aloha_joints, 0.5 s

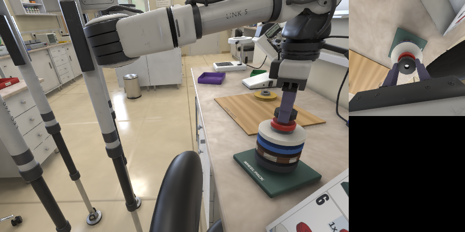R joints 103 93 -83 86 92 -98 -142, 524 -497 933, 0 0 -100, -82 -57 0, 43. Torso joints 606. Base. Camera 176 -765 1140, 26 84 -47, 94 -34 -8
[1.797, 1.618, -1.443, 1.493, 1.608, -1.703, -2.475, 0.39, 0.606, 0.000, 0.000, 0.000]

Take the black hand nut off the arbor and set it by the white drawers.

[1.796, 1.617, -1.422, 1.494, 1.605, -1.722, -2.678, 0.30, 0.607, 0.000, 0.000, 0.000]
